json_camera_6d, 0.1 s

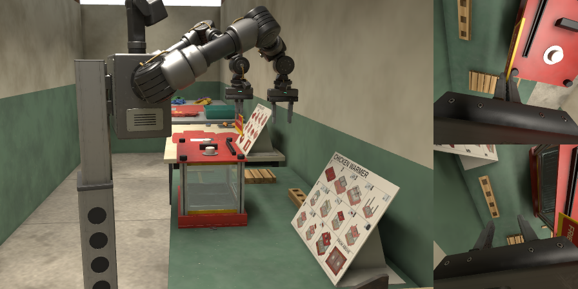R 251 -94 1554, 0 98 20, -100 2 -9, 50. L 92 -116 1671, 0 98 20, -100 2 -9, 3. Base. Camera 566, 0 -98 -20
{"right": {"position": [0.251, -0.094, 1.554], "rotation": [0.096, 0.198, -0.975, -0.995, 0.020, -0.094], "gripper": 0.050}, "left": {"position": [0.092, -0.116, 1.671], "rotation": [0.094, 0.201, -0.975, -0.996, 0.024, -0.091], "gripper": 0.003}, "base": [0.000, 0.000, 0.000]}

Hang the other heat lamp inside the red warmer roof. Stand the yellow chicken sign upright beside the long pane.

{"right": {"position": [0.251, -0.094, 1.553], "rotation": [0.096, 0.199, -0.975, -0.995, 0.021, -0.094], "gripper": 0.050}, "left": {"position": [0.076, -0.125, 1.621], "rotation": [0.092, 0.199, -0.976, -0.996, 0.020, -0.090], "gripper": 0.000}, "base": [0.000, 0.000, 0.000]}
